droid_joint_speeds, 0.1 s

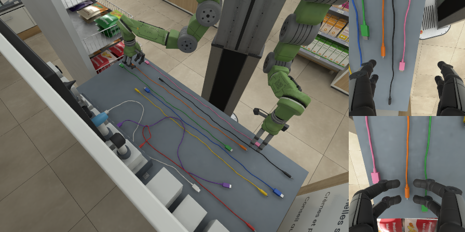R joints 78 -16 30 89 133 130 75, 150 -525 29, 0 0 -100, 94 -34 0, 23, tips 19 -20 130, 18 20 131, -18 20 130, -18 -19 131. L joints 9 -5 -8 129 115 154 91, 350 237 69, 0 0 -100, -96 26 0, 126, tips 18 74 147, 18 -74 147, -18 -74 147, -18 74 147. Torso joints 836. Base. Camera 835 13 821, -48 -20 -85, -39 92 1

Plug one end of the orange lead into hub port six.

[0.00, 0.05, -0.25, -0.07, 0.26, -0.41, 0.26, 0.85, 0.000, 0.031, 0.000, 0.000, -0.033, 0.001, 0.000, -0.021, 0.001, 0.000, 0.031, 0.001, 0.00, 0.00, 0.00, 0.00, 0.00, 0.00, 0.00, 0.00, 0.000, 0.000, 0.000, 0.000, 0.000, 0.000, 0.000, 0.000, 0.000, 0.000, 0.000, 0.000, 0.000, 0.000, 0.000, 0.00]
